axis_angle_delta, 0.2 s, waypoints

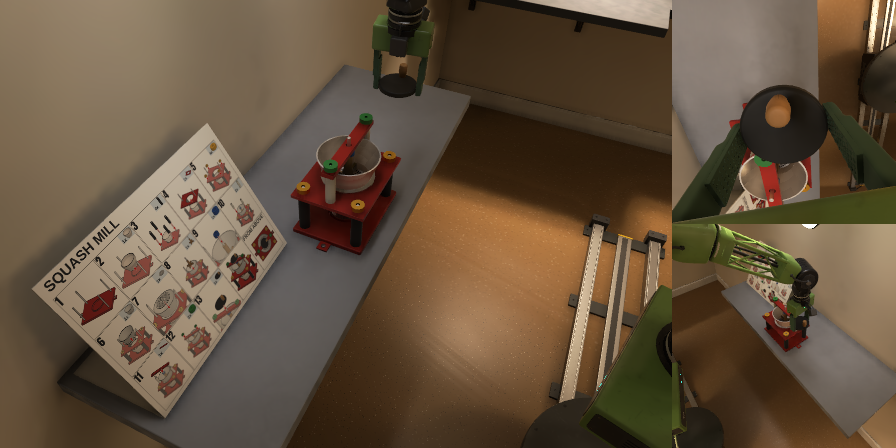R 794 3 244, 0 -1 -100, -91 -41 0, 78. Base. Camera 247 839 855, 45 -53 -72, -75 -66 1

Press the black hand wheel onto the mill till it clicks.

position: -0.5 5.4 0.5; rotation: 0.53 0.46 -0.71 0.7; gripper: 6.8
base: 0.0 0.0 0.0
